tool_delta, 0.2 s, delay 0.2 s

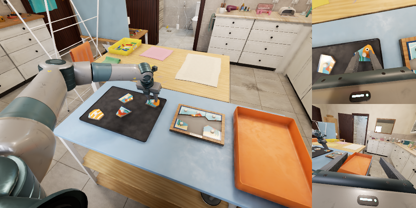R 529 364 -22, 8 7 99, 100 3 -8, 128. L -21 595 691, 13 93 34, 93 0 -36, 38. Base. Head 26 43. Camera 637, 0 68 73, 100 0 0

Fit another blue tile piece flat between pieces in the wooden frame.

R500500500500500500500 L496500510500500500500 B500500500 E499500
